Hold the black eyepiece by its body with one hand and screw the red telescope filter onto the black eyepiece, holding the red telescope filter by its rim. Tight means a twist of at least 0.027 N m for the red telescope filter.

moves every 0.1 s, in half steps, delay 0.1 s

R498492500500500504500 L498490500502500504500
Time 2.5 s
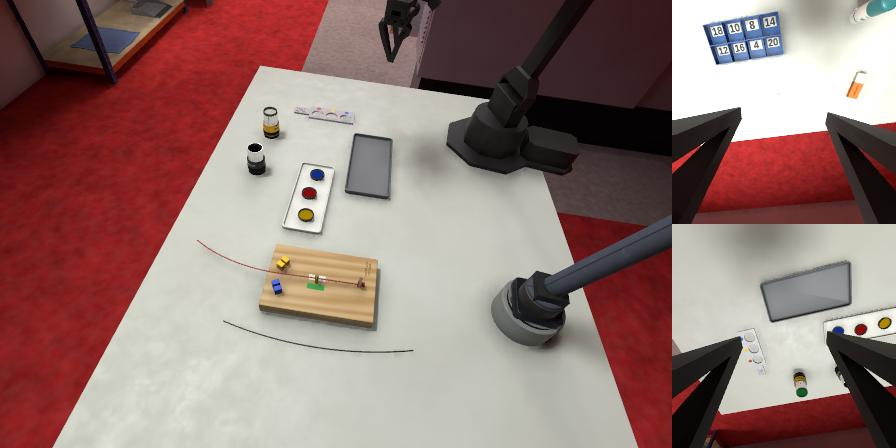C549 R533579426501600500474501404066 L463581235501600499473500404066

R494494498 L502490506504502504500
R488498495500498504492 L507490514508504507500
R478502493500496504500 L518492531517508511500
R469508488500494504500 L531492550525514516500
R457512483500490504500 L538490567533518520500
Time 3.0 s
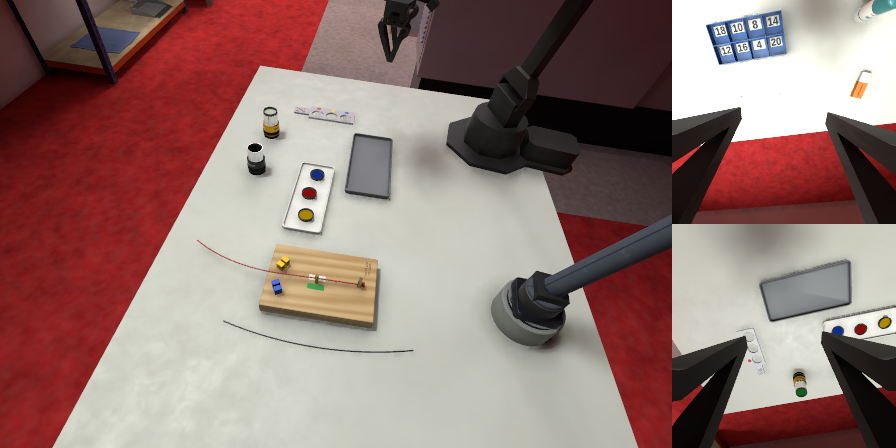C549 R532580425501600500474501403058 L464582236501600502472502404066

R447516481500488506500 L541492579539520521500
R439522478500486506500 L543494583541522521500
R435524476500486506500 L545496585543522521500
R432526474500484506500 L545494585543522523500
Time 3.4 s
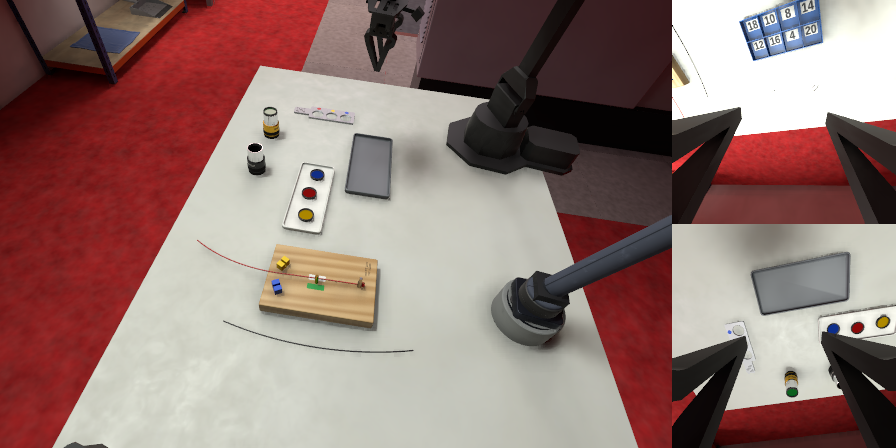C549 R525584423501600501480501402058 L470583247493598521461517409066

R430526473500484506500 L544494587543520523500
R428526473500484506500 L545492585543520521500
R426526473498484506500 L545494585543520521500
R426524471498484506500 L545494583543520521500
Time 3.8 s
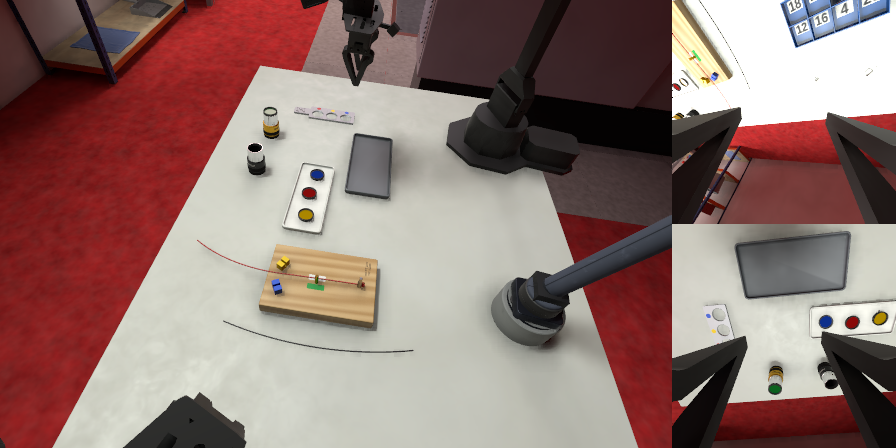C549 R515590419501600501488501401058 L477584260488589543448531421066

R426524469498484506500 L545496583543520521500
R424522469497484508500 L547494583543520519500
R424522467497484508500 L547494581543520519500
R426522469498484506500 L547496581543520517500
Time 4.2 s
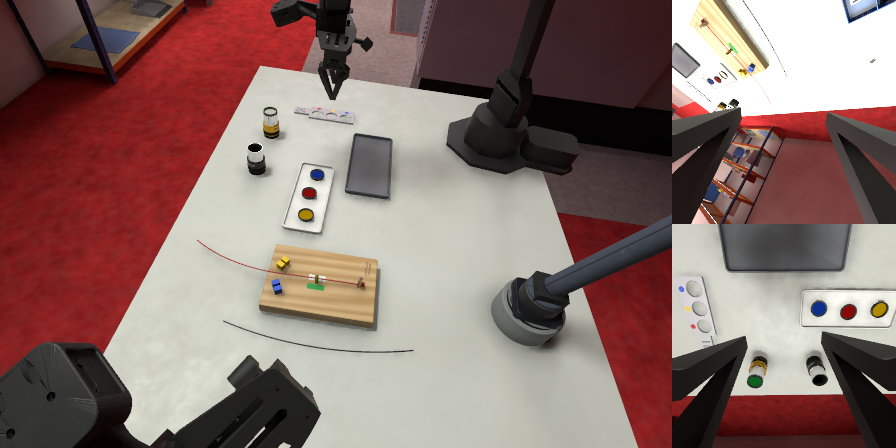C549 R504596415500600500497500400058 L484585274486576563435541436066

R430522469500484506500 L545500581543520517500
R432522472500484504500 L545504583541518515500
R432522472500484506500 L545508583539518513500
R430522471498484506500 L545510581539518511500
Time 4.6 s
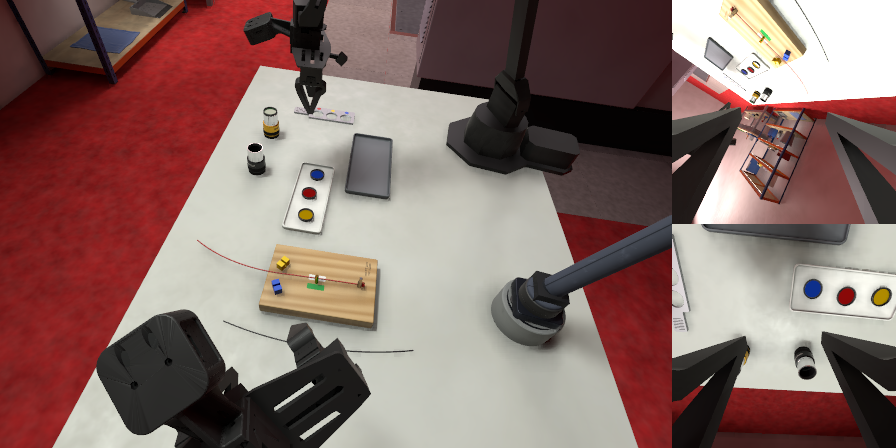C549 R493602411499600500505500400058 L491586286489559580423546456066

R430520471498484506500 L547508577539518511500
R432518472498484504500 L545504577542518509500
R432518470498484504500 L545502577540518509500
R436518470498484504500 L543500579542518509500
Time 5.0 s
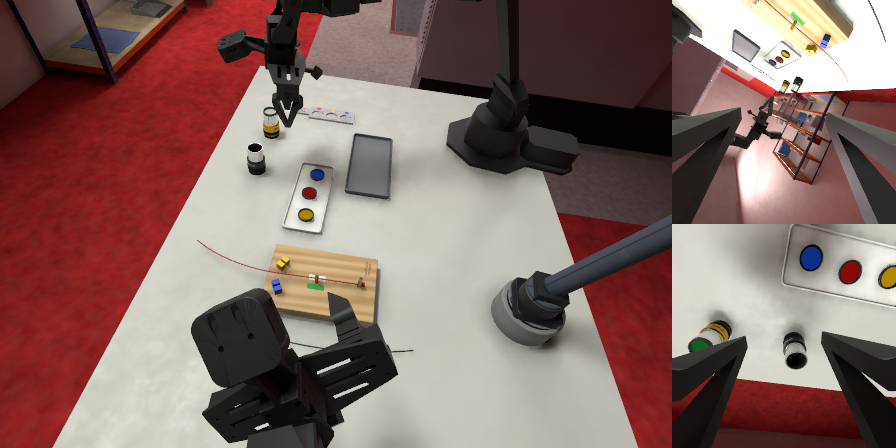C549 R483608407498600500514500401058 L499588299496540591414545477066

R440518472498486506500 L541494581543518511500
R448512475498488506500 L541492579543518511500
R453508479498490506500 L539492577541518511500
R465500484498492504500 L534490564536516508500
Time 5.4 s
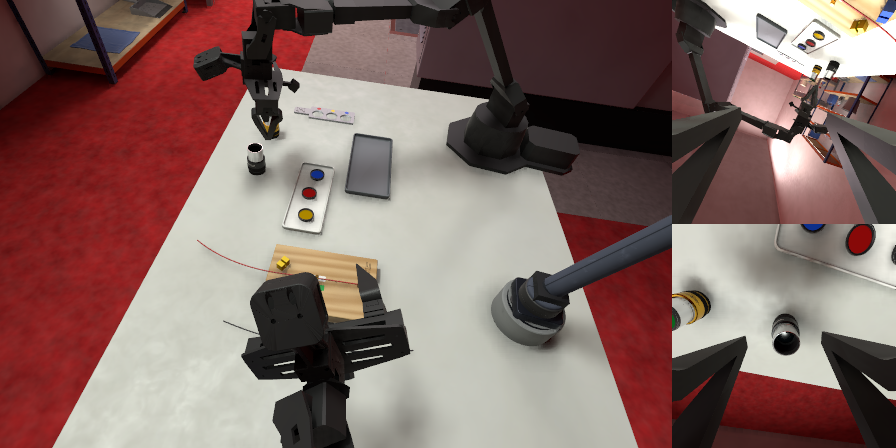C549 R473613404498600499522500402058 L506590312505520598408540497066

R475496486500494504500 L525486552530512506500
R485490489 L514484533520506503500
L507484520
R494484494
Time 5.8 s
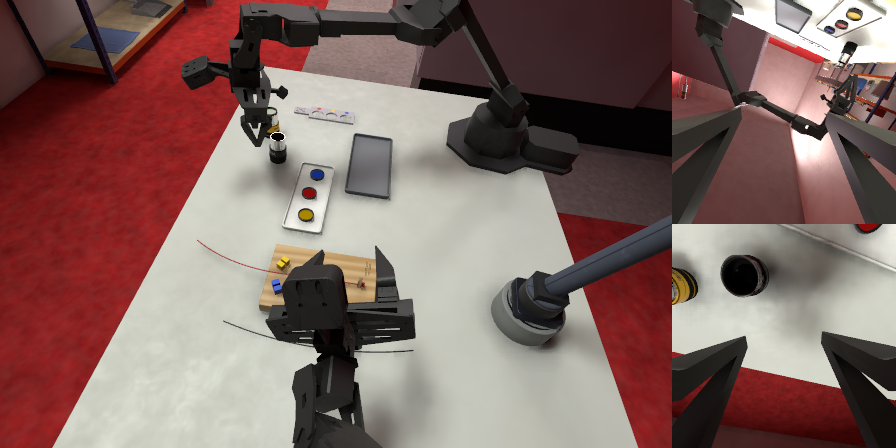C549 R469616402498600499525500403058 L512590320512505599407536510066

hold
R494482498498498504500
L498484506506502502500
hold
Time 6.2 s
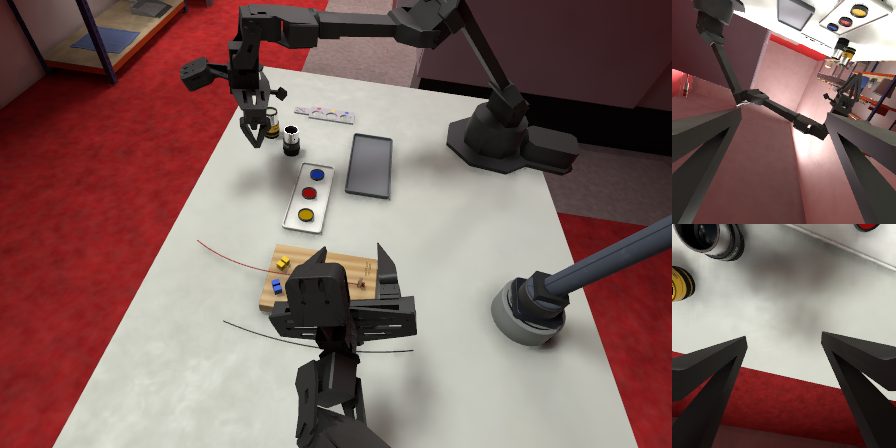C549 R469616401498600499525500403058 L512590321512504599407536510066

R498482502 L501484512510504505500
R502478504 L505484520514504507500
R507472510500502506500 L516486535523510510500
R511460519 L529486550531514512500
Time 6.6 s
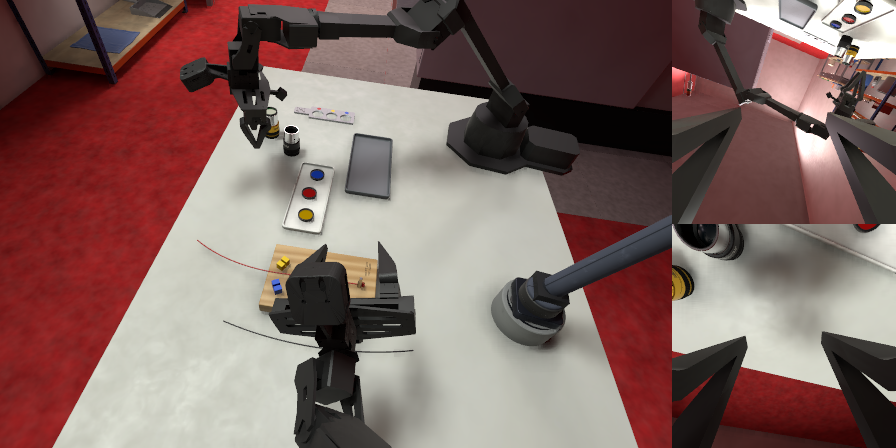C549 R469616401498600499526499403058 L512590322514502599407534512066

R514444527497504512500 L538486563539518515500
R522434537497506514500 L544486569543520515500
R529440546497508512500 L545488573545522515500
R537448552499508510500 L547488573545522515500
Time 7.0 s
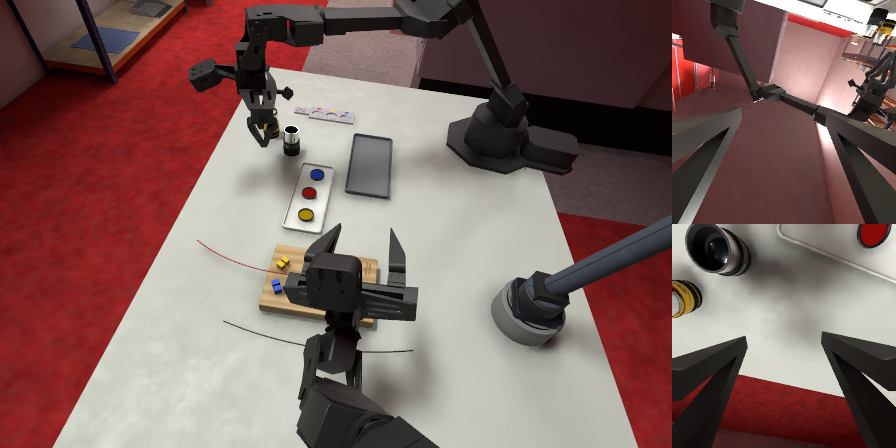C549 R472616404499600499525500403058 L518591330523487596406524526066

R539456553499510508500 L545488573545522517500
R539460551499508508500 L544490567543522517500
R533462546499508508500 L534490556537518514500
R527462540499506508500 L527488540529514510500
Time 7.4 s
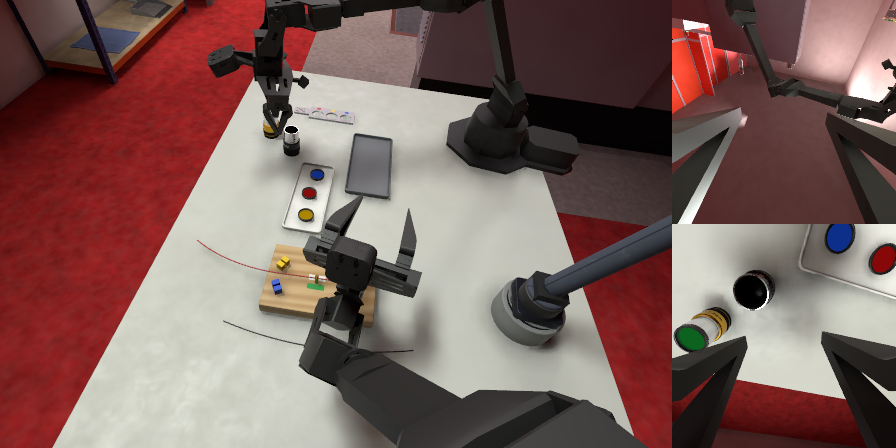C549 R479615412499600500520500402058 L525591342536468588409508541066

R520462531497506508500 L516486525520510505500
R513462521
R505464512
hold
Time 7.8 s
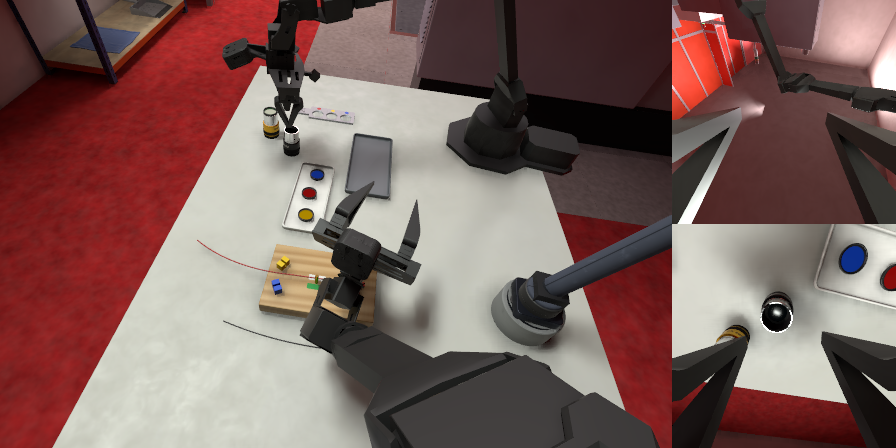C549 R484614418499600500517500401058 L528592347543461581412500547066

hold
hold
R498478502497500508494
R498494502496500506500
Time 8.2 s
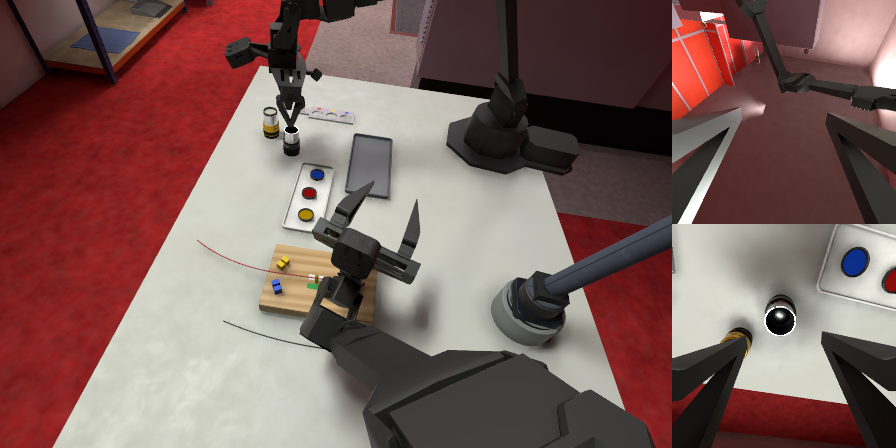C549 R484614419499600500517500401058 L528592347543461581412500547066

R498516506496500502500
R497532510494500502500
R497544510496502500500
R499550508
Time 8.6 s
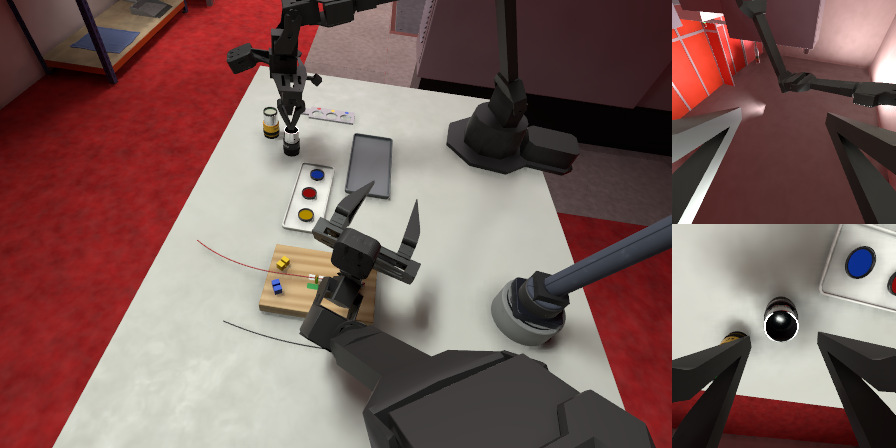C549 R484618419500600498517498402052 L528592347543461581412500547066

R500538504498500500500
R498524500
R498510500498500502500
hold
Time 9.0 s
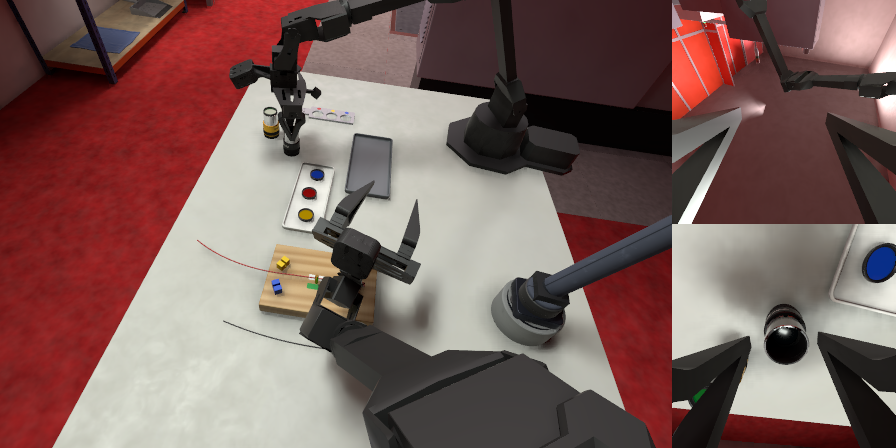C549 R485625420501600497517497402052 L528592347543461581412500547066

hold
R496494502500500502460
R496494502500500502460
R496494502500500502460
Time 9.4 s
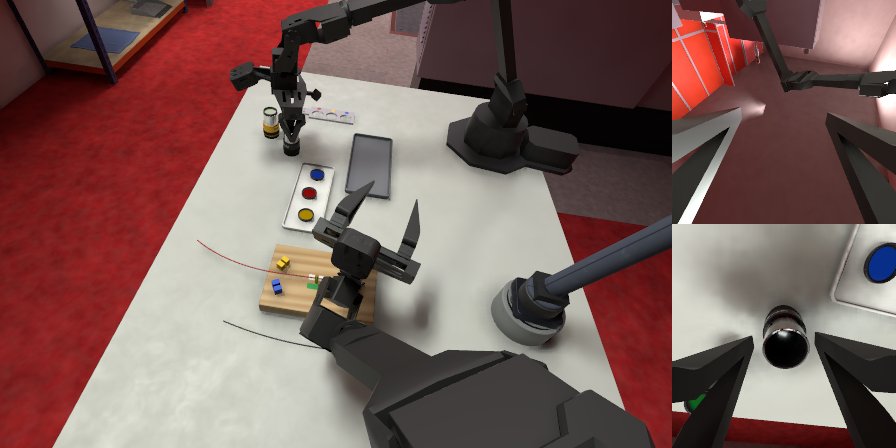C549 R485626420501600497517497401043 L528592347543461581412500547066

R496492502500500502461
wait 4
R496474498500500506500
R498452494497496508500
R505422486497484510500
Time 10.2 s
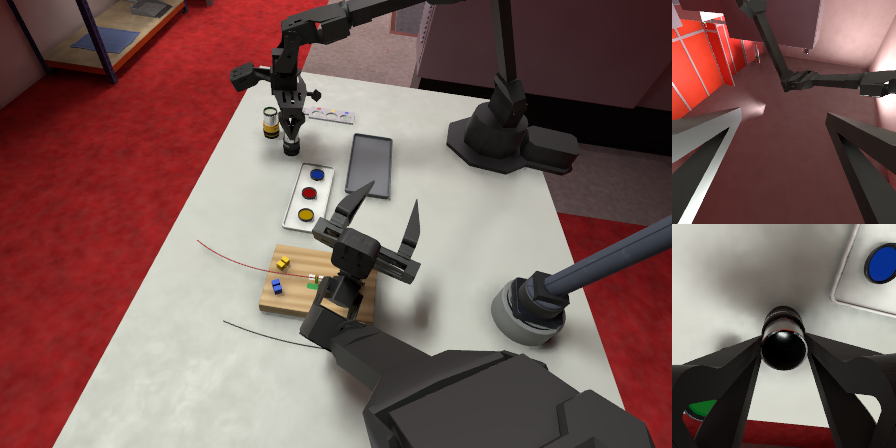C549 R485626420501600497517497401031 L528592347543461581412500547066

R514388477497468510500
R518362465497456512500
R521354457497452514500
R529356448497452514500
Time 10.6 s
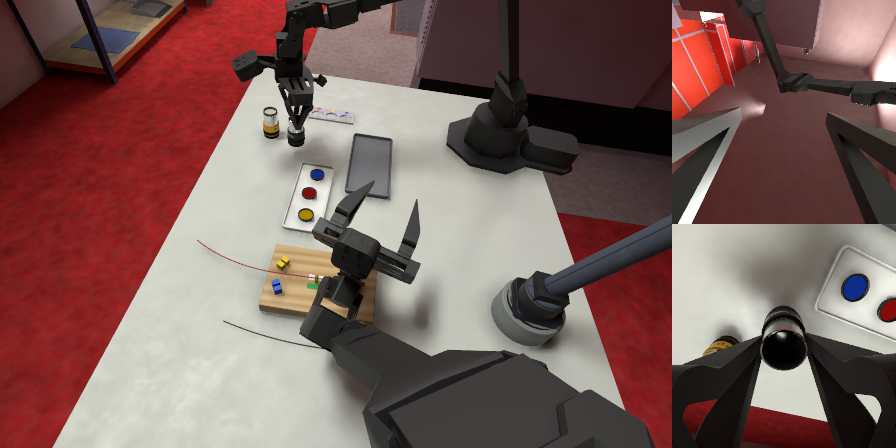C549 R488616417502600497534496406031 L528592347543461581412500547066

R538362440497452514500
R553374429497452512500
R565382418497452510500
R572386410497450510500
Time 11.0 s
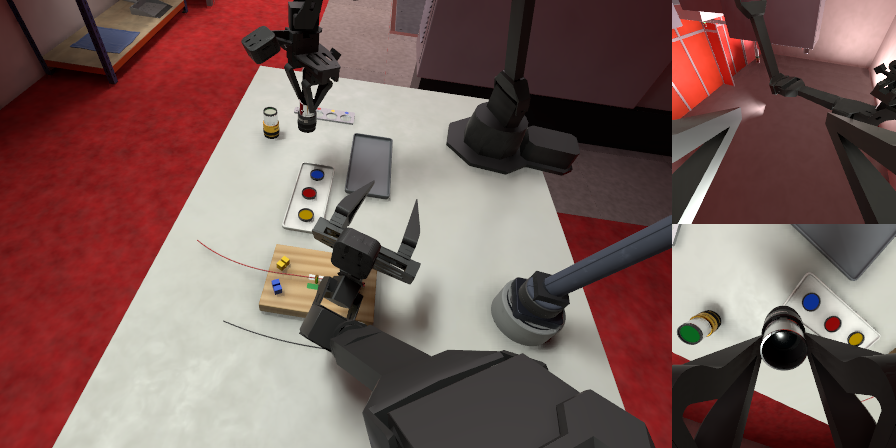C549 R495600408501600497558497419031 L528592347543461581412500547066

R574392405497450510500
R574406405495450510500
R578424405495452510500
R581442401495452510500
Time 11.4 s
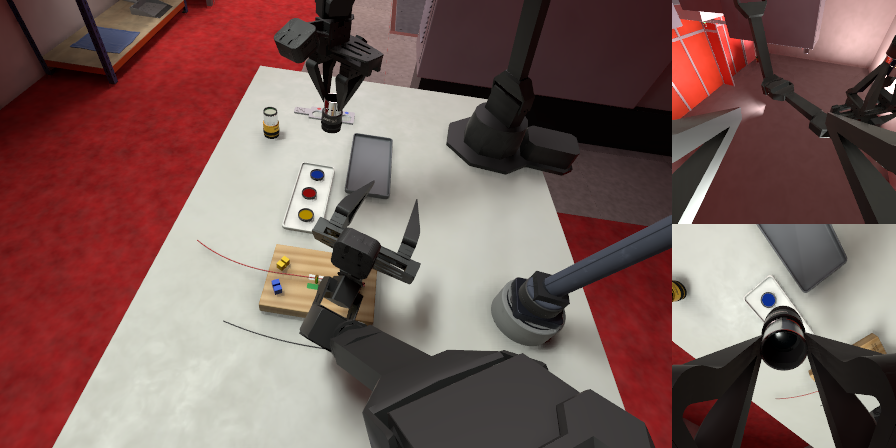C549 R507590393502600497579497438031 L528592347543461581412500547066

R583456397495452510500
R587468393495450508500
R587474393495450508500
R583476395493450508500
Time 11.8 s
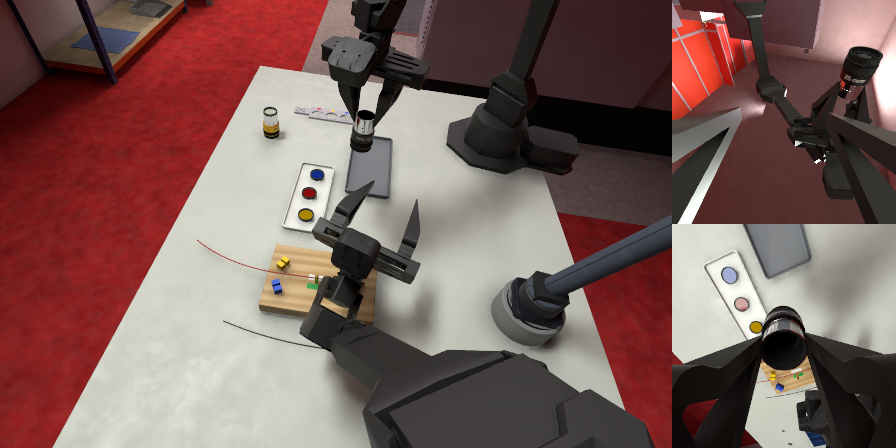C549 R520587376501600497593498462031 L528592347543461581412500547066

R577478399495450508500
R560482416496452506500
R540488434496454504500
R518494463498468502500
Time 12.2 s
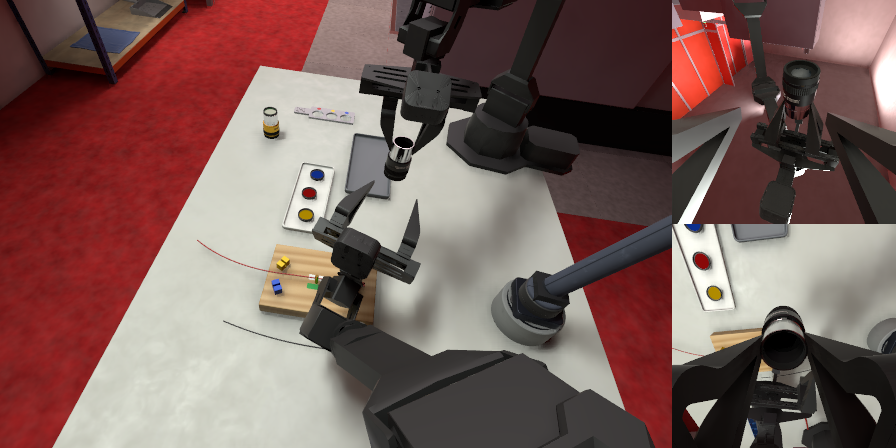C549 R532586360501600496599499490031 L528592347543461581412500547066

R505492482
R501488492
hold
L502484502504500502492
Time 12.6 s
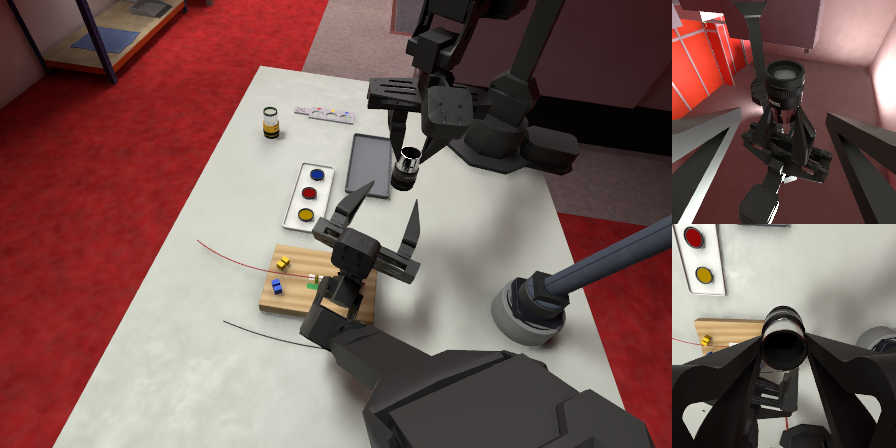C549 R534587358501600497600499500031 L528592347543461581412500547066

L507480512502502502500
L513476523498502502500
L522480537492504501500
L527484546490504501500
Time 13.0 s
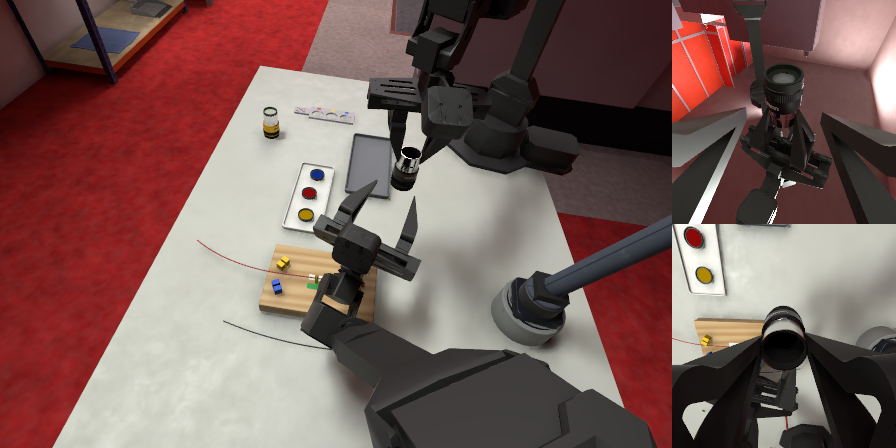C549 R534587358501600497600499500031 L529592349544463582412501547058

L527482548492504501500
L523482544
L518484537
L512486529
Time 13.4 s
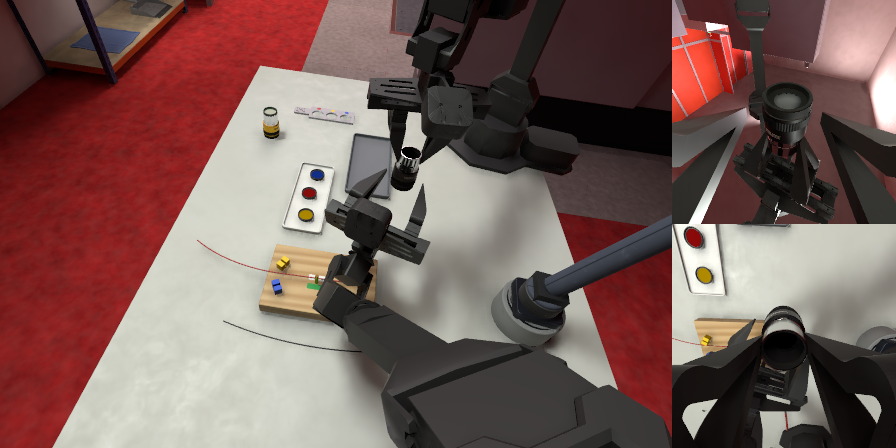C549 R534587358501600497600499500031 L533592355545468583413504549058

L507484518
L503484512
hold
L500484506504500498460
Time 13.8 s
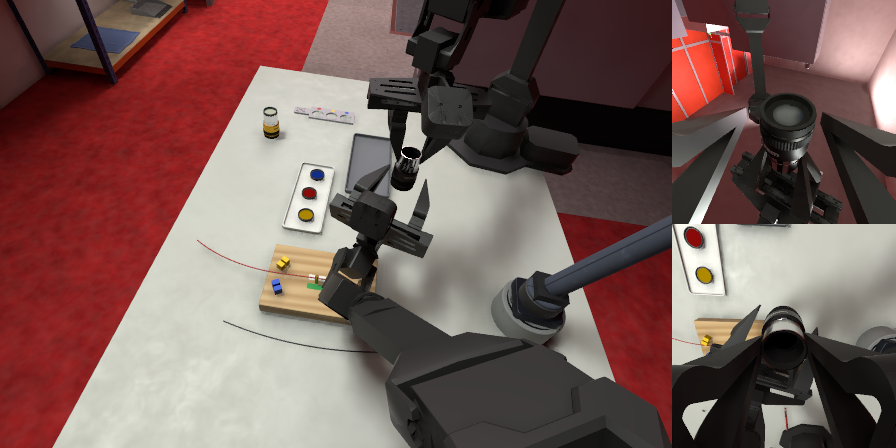C549 R534587358501600497600499500031 L535592358546468583413504549058

L500482504504500498460
L500482504504500500460
L502482502504500500460
L502482502504500500462
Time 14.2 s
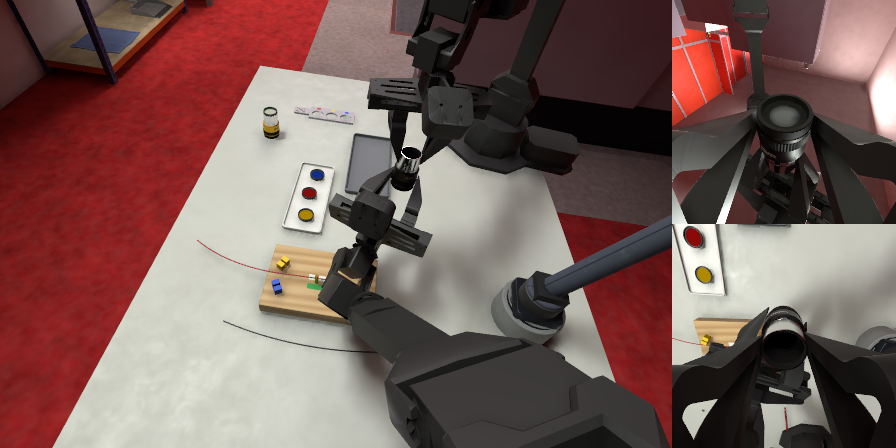C549 R534587358502600497600498500031 L534592358545468583413505549038

hold
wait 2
R498486496498498504521
hold
hold
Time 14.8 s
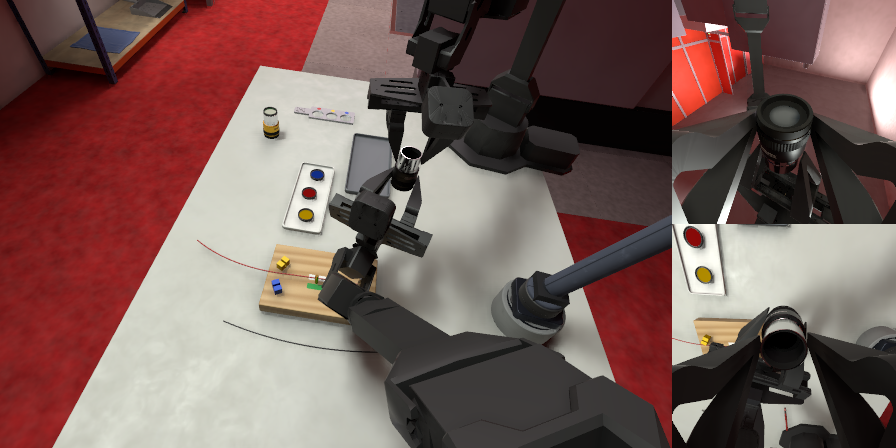C549 R534587358501600497600499500041 L534592358545468583413505549037

hold
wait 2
R498482496
R498476496
R498462498496492502500
